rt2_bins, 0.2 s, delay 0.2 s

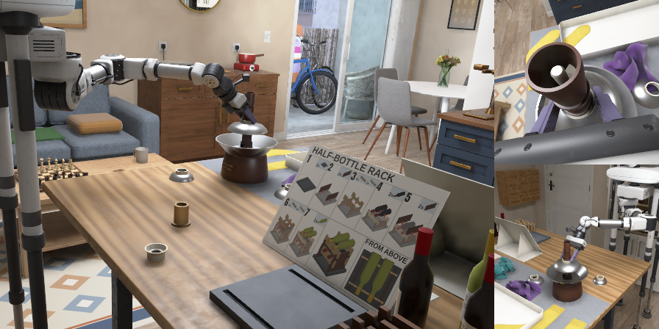R 904 -14 225, 71 0 -71, 0 -100 0, 55. Base. Camera -160 -1459 598, 57 77 -29, 81 -58 7

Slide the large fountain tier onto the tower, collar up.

0 128 128 124 128 128 128 156 128 128 128
